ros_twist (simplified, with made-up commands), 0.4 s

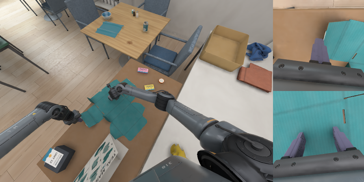R 586 36 19, 35 13 -93, 35 -94 0, 70. L 487 339 61, -7 -1 -100, 35 -94 -2, 0. Base. Camera 215 -25 811, 38 -18 -91, -42 -91 0

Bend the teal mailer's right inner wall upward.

right_twist: {linear: {x: 0.000, y: 0.000, z: 0.000}, angular: {x: 0.00, y: 0.00, z: 0.00}}
right_gripper: {position: 0.070}
left_twist: {linear: {x: 0.025, y: -0.066, z: 0.019}, angular: {x: -0.04, y: 0.15, z: 0.01}}
left_gripper: {position: 0.000}
cmd_vel: {linear: {x: 0.000, y: -0.001}, angular: {z: -0.003}}
